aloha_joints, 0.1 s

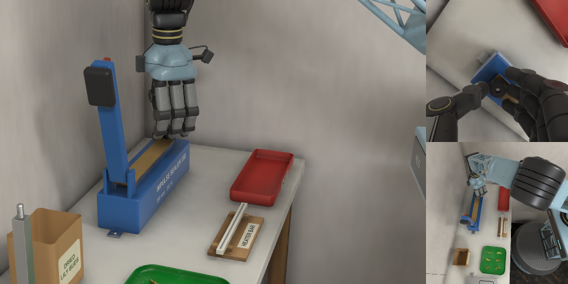R joints -15 50 -60 106 52 57 171, 635 -290 931, 0 0 -100, -52 85 0, 27, tips 0 -25 176, 30 20 178, 0 25 179, -30 20 178. Torso joints 490. Base. Camera 430 1016 1428, 8 -92 -37, -99 -10 3
[-0.268, 0.871, -1.049, 1.844, 0.903, 1.001, 2.987, 0.18, 0.000, -0.025, 0.176, 0.030, 0.020, 0.178, 0.000, 0.025, 0.179, -0.030, 0.020, 0.178, 0.490, 0.000, 0.000, 0.000]

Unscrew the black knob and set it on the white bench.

[-0.263, 0.865, -1.040, 1.844, 0.895, 0.995, 2.949, 0.06, 0.000, -0.013, 0.172, 0.030, 0.017, 0.177, 0.000, 0.016, 0.177, -0.030, 0.017, 0.177, 0.490, 0.000, 0.000, 0.000]
